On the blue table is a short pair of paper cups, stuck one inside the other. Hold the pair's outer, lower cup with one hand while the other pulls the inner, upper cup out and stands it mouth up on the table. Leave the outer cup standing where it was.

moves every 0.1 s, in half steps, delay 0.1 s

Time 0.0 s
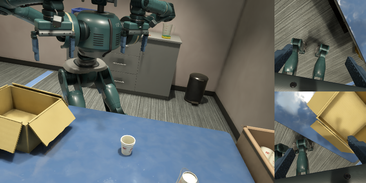C526 R436561430501600500424500435110e374525467 L506562487500600500424501435110e543518550

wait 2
R495500497498502500500
R487502491496506499500
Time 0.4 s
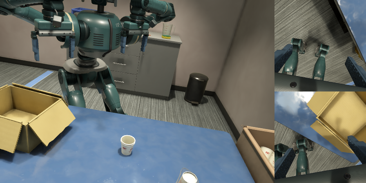C526 R435561429500600499423500436110e373525467 L506562487500600500424501435110e543518550

R478504485493508498500e482506509
R470508481491510498500e476508512
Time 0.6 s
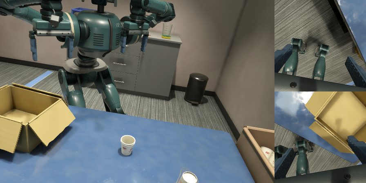C526 R433562428501600497421499438110e371526468 L506562487500600500424501435110e543518550

R466510478489514499500e472512513
R460514473487516497500e468518514
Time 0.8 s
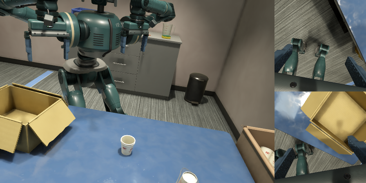C526 R430563425502600493419497442110e369527469 L506562487500600500424501435110e543518550

R457516470484516496500e465524517
R457522470483518496500e465534515
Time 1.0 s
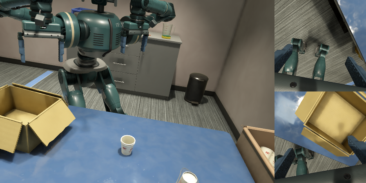C526 R425565422503599487415496447110e365530471 L506562487500600500424501435110e543518550

R459526469482518494500e465538515
R464532470482516492500e465542515
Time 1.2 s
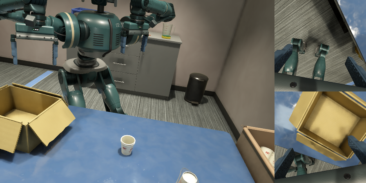C526 R421568419504598481412494454110e361534472 L506562487500600500424501435110e543518550

R470536470482514492500e470548512
R482538471483512492500e475552508
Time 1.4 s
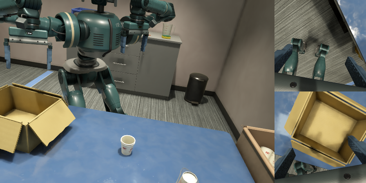C526 R417571416506596473409494459110e357539474 L506562487500600500424501435110e543518550

R498540474483510490500e484556502
R515538476481506488500e489560499
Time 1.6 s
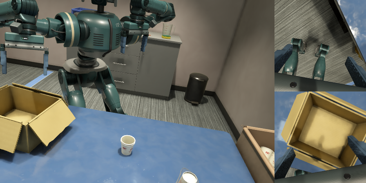C526 R417576413508594467407495463110e355546474 L506562487500600500424501435110e543518550

R531534478480502486500e499562490
R547528480480498486500e506558490
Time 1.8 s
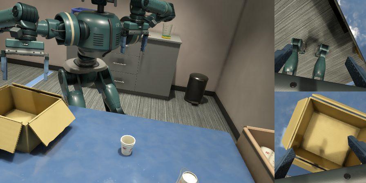C526 R420580410513591460407497464110e355552473 L506562487500600500424501435110e543518550

R560522485480496486500e515554484 Le500500500
R576514489478492485500e523552478
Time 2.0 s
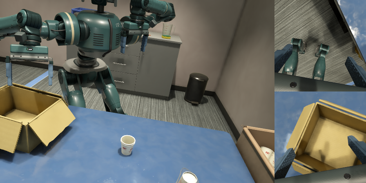C526 R426582408517587454407499463110e356558472 L506562487500600500424501435110e543518550

R589500492478488485500e531544474
R593494499478486485500e531536476
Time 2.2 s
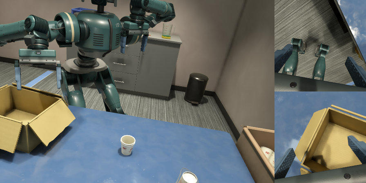C526 R436583407524582448409501459110e360564469 L506562487500600500424501435110e543518550

R594484505478486485500e535528475
R594478511478484487500e535524475
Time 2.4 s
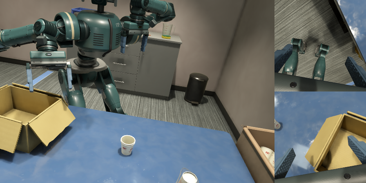C526 R446581408531575442411502454110e364567466 L506562487500600500424501435110e543518550

R592472514478484487500e539516474
R585470518479484489500e535508477
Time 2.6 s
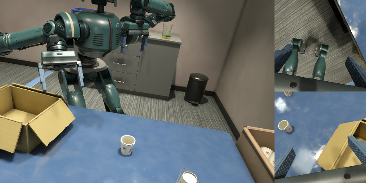C526 R456578409538569438414502449110e368569463 L506562487500600501424501435110e543518550

R573468521481484488500e531504482
R563470521485486489500e527502485
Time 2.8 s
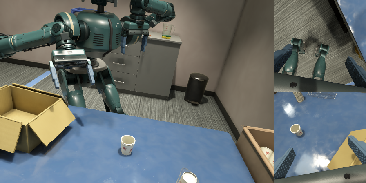C526 R465574412545562436417501444110e372569461 L506562487500600501424501435110e543518550

R552476520488488493500e523500486
R539480517488492495500e518498489
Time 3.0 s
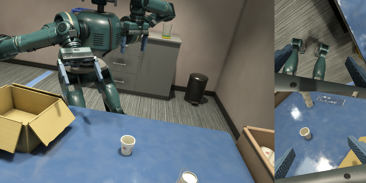C526 R470572414549558435420501440110e375569459 L506562487500600500424501435110e543518550

R526486512493494496500e511500493
R514492507e505498497
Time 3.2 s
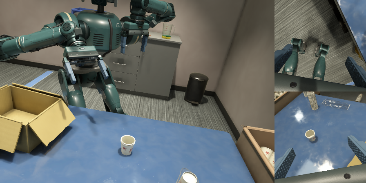C526 R474570415552555434421500438110e376569459 L506562487500600500424501435110e543518550

hold
hold
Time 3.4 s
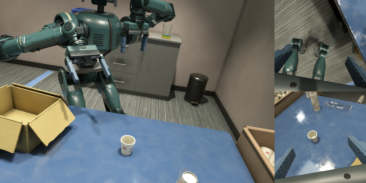C526 R474569416552555434422500438110e377569458 L506562487500600500424501435110e543518550

R498500500498500500500
hold
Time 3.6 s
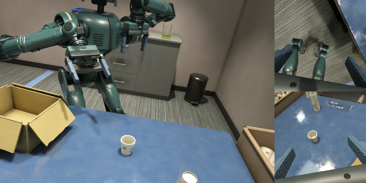C526 R474569416552555434422500438110e376569458 L506562487500600500424501435110e543518550

R503504497500500500466
R513518493
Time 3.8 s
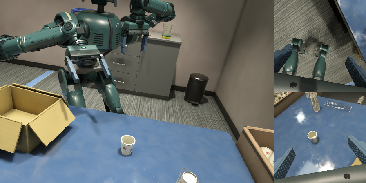C526 R474570416552554434422500438110e377569458 L506562487500600500424501435110e543518550

R526538487500502500500
R543562481500504500500
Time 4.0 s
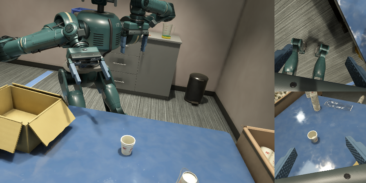C526 R477573414552554434421500438093e379571458 L506562487500600500424501435110e543518550

R555580474500506500500
R561586472500506500500
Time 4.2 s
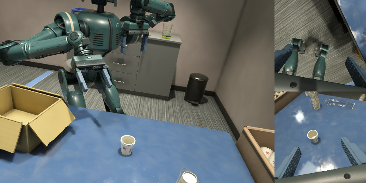C526 R483582411550555433420500440076e384576456 L506562487500600500424501435110e543518550

R559586473500506500500
R557586473500506500500
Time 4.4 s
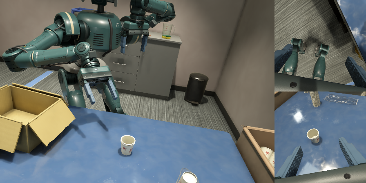C526 R490591408548555432418500442076e391581456 L506562487500600500424501435110e543518550

R555586474500506500500
R553586474
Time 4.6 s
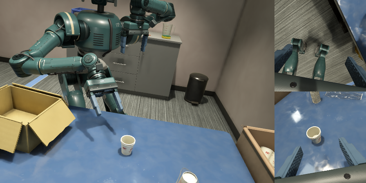C526 R496600405547555431417500444076e397585456 L506562487500600500424501435110e543518550

R546578478498504500500
R531554484498504499500
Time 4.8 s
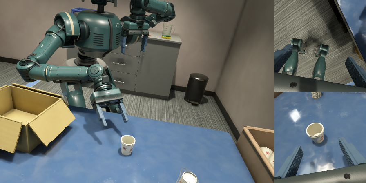C526 R501609403546555430416500445076e402589457 L506562487500600500424501435110e543518550

R518534491500504498500
R507514496
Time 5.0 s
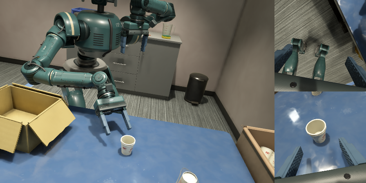C526 R503613402545554429416500446076e405591457 L506562487500600500424501435110e543518550

hold
hold
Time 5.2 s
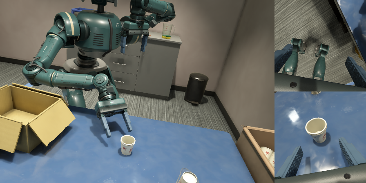C526 R504613402545554429415500447076e405592457 L506562487500600500424501435110e543518550

hold
R511508485
R521518470500500500482
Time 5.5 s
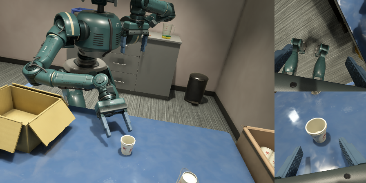C526 R504614401545554429415500447076e406592457 L506562487500600500424501435110e543518550

R529528460
R529530458500500500471
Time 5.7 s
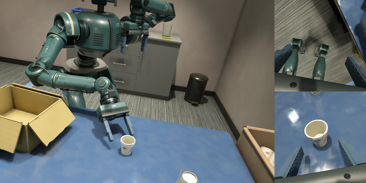C526 R508617396545554429415500447064e410592457 L506562487500600500424501435110e543518550

R522524466
R513516478
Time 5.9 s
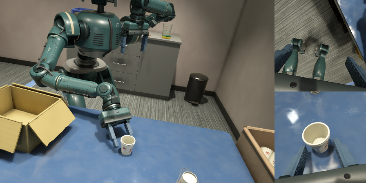C526 R510620392545554429415500447046e414592458 L506562487500600500424501435110e543518550

R506508490
hold
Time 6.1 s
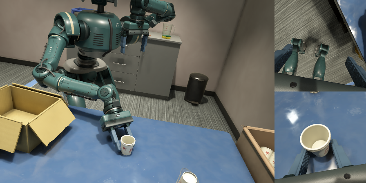C526 R511621391545554429415500447044e416592458 L506562487500600500424501435110e543518550

hold
R500498500
hold
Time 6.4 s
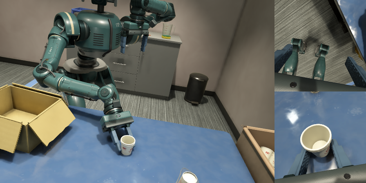C526 R511621391545554429415500447044e416592458 L506562487500600500424501435110e543518550

hold
R500500500500500500496
hold
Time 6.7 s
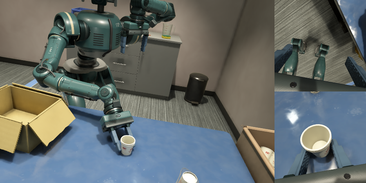C526 R511621391545554429415500447043e416592458 L506562487500600500424501435110e543518550

hold
R500500500500500500496
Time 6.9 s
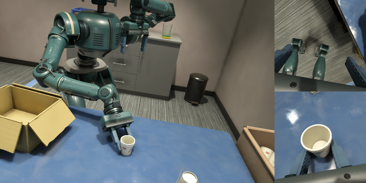C526 R511621391545554429415500447041e416592458 L506562487500600500424501435110e543518550

hold
R500500500500500500496
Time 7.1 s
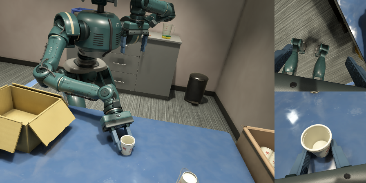C526 R511621391545554429415500447039e416592458 L506562487500600500424501435110e543518550

hold
R500500500500500500505
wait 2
R500490500500504500500 L504502484498502499462
R499478504500508500500 L510504465495506497500
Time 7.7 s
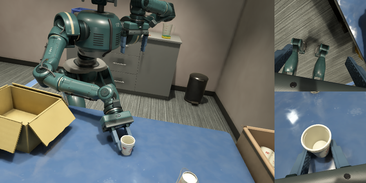C526 R511621391545554429415500447039e416592458 L506562486501600500424501435110e543518550

R497470528500512500500e498486492 L516510434490510494500
R495472555500514500500e492466484 L524516407488512493500
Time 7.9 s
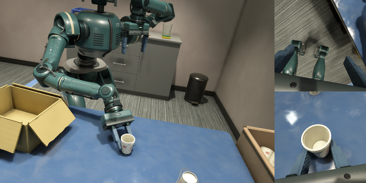C526 R511618392542554427413500450039e416591457 L507563481502600498422500437094e540520547

R493484580500516502505e492450477 L527526396488512493500
R491496595502518501500e501448479 L527534396488512493500
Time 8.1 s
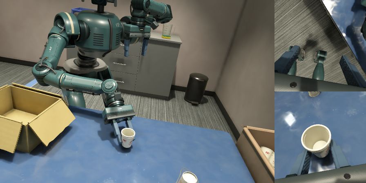C526 R510614399538554425411500455038e415586454 L510565471504600494419500441076e535523541

R491502603502518501500e513460486 L526546405486512493500
R491502605500518500500e529470493 L523558410485512491500
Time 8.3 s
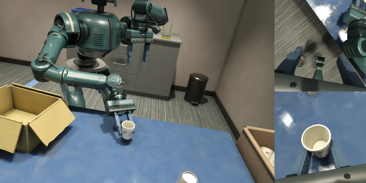C526 R509614410533554423408500461038e416581453 L513569460506599489417499444072e529528536

R504502604500518500500e545484499 L521570418485512491500
R517500601502518501500e567488506 L517580428486512493500
